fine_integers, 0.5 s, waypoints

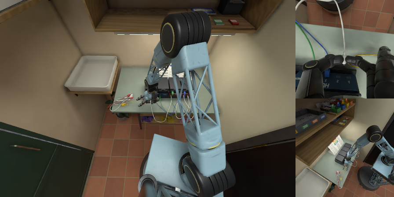R 514 344 43, -1 -1 -100, -32 95 0, 3, tips 0 -15 157, 30 108 170, 0 11 160, -30 126 156. Base. Camera 8 224 899, 53 16 -83, 28 -96 0
51359,34424,4345,5066,-30929,67,275,0,-1498,15695,3034,10817,17012,0,1107,15968,-3034,12552,15610,0,0,0

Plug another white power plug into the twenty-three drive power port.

51841,33464,7814,4706,-31051,-383,0,0,148,14681,3034,11388,16594,0,-1691,13968,-3034,12526,15627,2,0,-4
